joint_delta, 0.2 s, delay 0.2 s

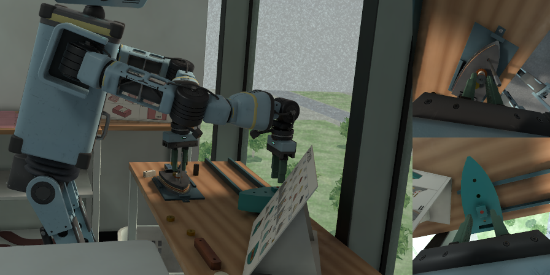R joints 83 22 -67 47 67 -89 13, 623 -267 921, 0 0 -100, -15 99 0, 40. L joints 92 4 -105 99 76 -77 -150, 337 -51 884, 1 0 -100, -93 -38 -1, 22. Torso joints 497. Base. Camera 160 -1873 1394, 14 97 -21, 99 -13 6

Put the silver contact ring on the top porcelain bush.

L490498492491490508498493 B500500500
